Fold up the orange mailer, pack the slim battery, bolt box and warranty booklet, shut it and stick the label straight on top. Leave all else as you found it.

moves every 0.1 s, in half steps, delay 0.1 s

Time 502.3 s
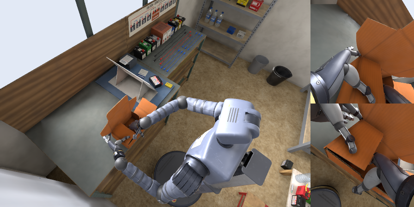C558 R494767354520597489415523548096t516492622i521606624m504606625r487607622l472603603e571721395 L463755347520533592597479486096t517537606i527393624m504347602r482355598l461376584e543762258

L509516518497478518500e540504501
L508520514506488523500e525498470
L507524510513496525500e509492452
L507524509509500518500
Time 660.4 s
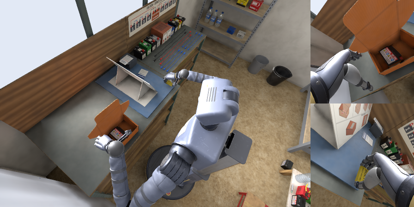C558 R557757468508599511415501553055t515508624i521578625m504579625r488577621l473574609e651704428 L457725318501600499579499439096t516512623i521394624m504394626r487393621l472395602e491720239

R502448499e501454502 L501448498e494454502
R500452500e501456502 L500450500e495456504
R500456500e500458500 L500456500e499458502
R500458500e500458500 L500460500e500460500
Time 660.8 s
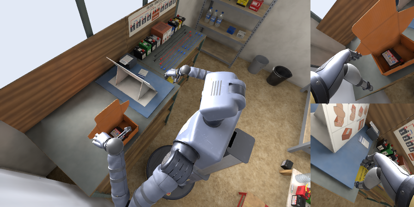C558 R557745468508599511415501553055t515508624i521578625m504579625r488577621l473574609e651694428 L457713318501600499579499439096t516512623i521394624m504394626r487393621l472395602e490710239

R500464500e500462500 L500464500e501462498
R500476500e497468497 L500476500e509466495
R500490500
hold
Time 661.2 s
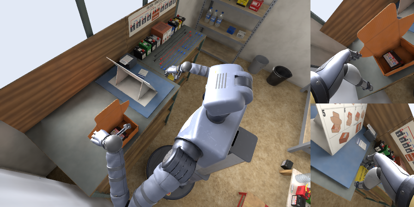C558 R557740468508599511415501553055t515508624i521578625m504579625r488577621l473574609e651688427 L457708318501600499579499439096t516512623i521394624m504394626r487393621l472395602e492703238

L500500500
hold
hold
hold
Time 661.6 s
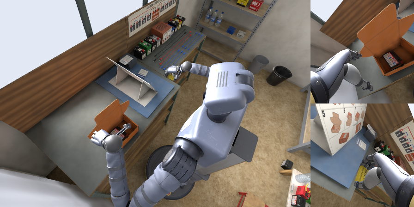C558 R557740468508599511415501553055t515508624i521578625m504579625r488577621l473574609e651688427 L457708318501600499579499439096t516512623i521394624m504394626r487393621l472395602e492704238

hold
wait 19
Rt502515499i499492499
hold
hold
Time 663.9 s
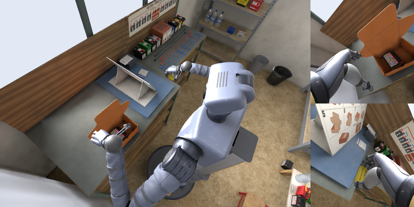C558 R557740468508599511415501553055t516508624i520578625m504578625r488577621l473574609e651688427 L457708318501600499579499439096t516512623i521394624m504394626r487393621l472395602e492704238

R485464477 L505470532502508501500
R468428453t499515499 L508442564505518503500
R460416447 L508432579507520504500e429466566
R461420449 L506432579507520504500e428448555
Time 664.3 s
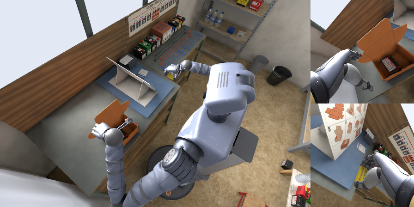C558 R552728460508599511415501553055t516508624i520578625m504578625r488577621l473574609e648686431 L458698329499600502573502432096t516512623i521394624m504394626r487393621l472395602e481700249

R463418448 L506430575507520504500e436450560
R464416446 L510432574507520504500e445452563
R464416446 L518440578509522504500e456456564
R464418446 L525452582509524504500e470472571
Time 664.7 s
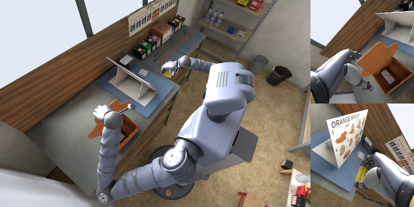C558 R544709448508599511415501553055t516508624i520578625m504578625r488577621l473574609e637685439 L460683347496600508561508421096t516512623i521394624m504394626r487393621l472395602e469689263

R463418448 L541480580509526504500
R461418449 L555510572510526506500
R462416446e396482537 L566538558510524506500
R465420450e409454538 L571556545509522504500
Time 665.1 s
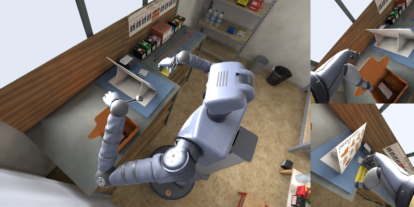C558 R535692437508599511415501553055t516508624i520578625m504578625r488577621l473574609e616685446 L471684363494599515544516412096t516512623i521394624m504394626r487393621l472395602e468692275

R479450469501500502500e448464523 L570562536507522502500
R492482488 L570564536507520504500
L571566538507520504500
L566568536507520504500
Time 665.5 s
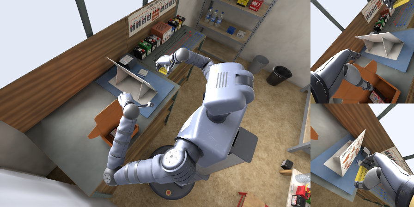C558 R532685432507599511415500553055t516508624i520578625m504578625r488577621l473574609e608680449 L487698371494598521529521407096t516512623i521394624m504394626r487393621l472395602e476702276

L544576523507520502500
L519578509507516502500
L504550499504510501500
hold
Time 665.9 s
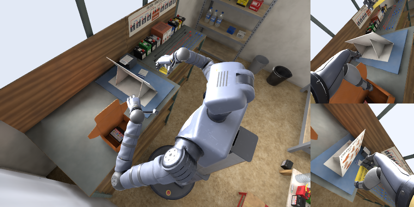C558 R533685432507599511415500553055t516508624i520578625m504578625r488577621l473574609e609680449 L493713375495597525518526405096t516512623i521394624m504394626r487393621l472395602e482709270

Rt498515499i501492499m500494498
L501500502
L501500502
hold
